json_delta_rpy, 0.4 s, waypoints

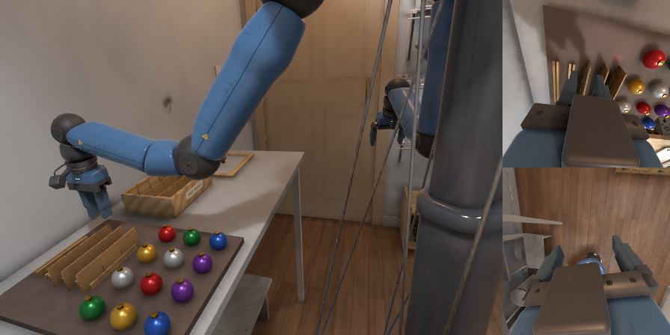R 412 -432 81, 29 -19 -94, -54 -84 0, 94. L 442 597 113, 2 -3 -100, -74 -68 0, 34. Base. Camera -371 536 477, 84 -40 -37, -46 -88 -9

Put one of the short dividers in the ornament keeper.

{"right": {"position": {"x": 0.1, "y": 0.1, "z": 0.0}}, "left": {"position": {"x": -53.7, "y": 49.4, "z": -3.6}, "rotation": {"roll": 1.3, "pitch": 1.3, "yaw": 0.0}}, "base": {"forward": 0.0, "left": -0.2, "turn_left": 0.0}}
